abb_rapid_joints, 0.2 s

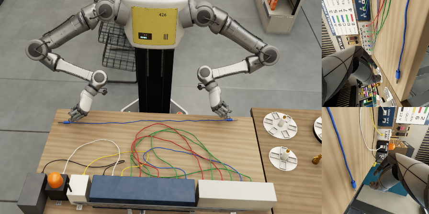R joints 31 66 -79 133 -14 -104 50, 481 -388 82, 17 -81 -57, 98 20 0, 12, tips 15 31 134, 16 70 135, 7 47 80, -11 44 71. L joints 20 68 -76 139 -25 -104 47, 424 387 80, 21 80 -56, -97 26 0, 12, tips 15 -31 134, 16 -71 135, 7 -47 80, -11 -44 71. Torso joints 751. Base. Camera 1385 49 1246, -65 0 -76, -3 100 3
T_ROB_R: MoveAbsJ [30.9,66.2,-78.9,133.4,-14.0,-104.0,50.4], vmax, fine, tool0;
T_ROB_R: g_MoveTo 11.6;
T_ROB_R: Set_thumb [15.3,30.7,134.3];
T_ROB_R: Set_index [16.2,70.0,135.1];
T_ROB_R: Set_middle [7.1,47.0,80.0];
T_ROB_R: Set_ring [-11.1,43.8,70.9];
T_ROB_L: MoveAbsJ [19.6,67.6,-76.3,139.1,-25.0,-103.9,46.8], vmax, fine, tool0;
T_ROB_L: g_MoveTo 11.8;
T_ROB_L: Set_thumb [15.3,-30.7,134.1];
T_ROB_L: Set_index [16.4,-70.7,135.2];
T_ROB_L: Set_middle [7.2,-46.7,80.0];
T_ROB_L: Set_ring [-11.0,-43.7,70.9];
Set_torso [751.4];
Set_base [0.0,0.0,0.0];

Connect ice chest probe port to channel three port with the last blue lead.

T_ROB_R: MoveAbsJ [28.4,65.8,-77.9,130.9,-12.9,-107.1,54.0], vmax, fine, tool0;
T_ROB_R: g_MoveTo 12.1;
T_ROB_R: Set_thumb [15.7,30.3,134.6];
T_ROB_R: Set_index [15.9,70.5,136.0];
T_ROB_R: Set_middle [7.1,46.9,80.0];
T_ROB_R: Set_ring [-11.1,44.0,70.7];
T_ROB_L: MoveAbsJ [16.2,62.0,-72.4,135.9,-24.0,-111.6,47.9], vmax, fine, tool0;
T_ROB_L: g_MoveTo 11.7;
T_ROB_L: Set_thumb [15.8,-30.7,134.1];
T_ROB_L: Set_index [16.6,-71.1,135.3];
T_ROB_L: Set_middle [7.1,-47.0,79.9];
T_ROB_L: Set_ring [-11.0,-43.5,70.2];
Set_torso [752.4];
Set_base [0.1,0.0,0.0];
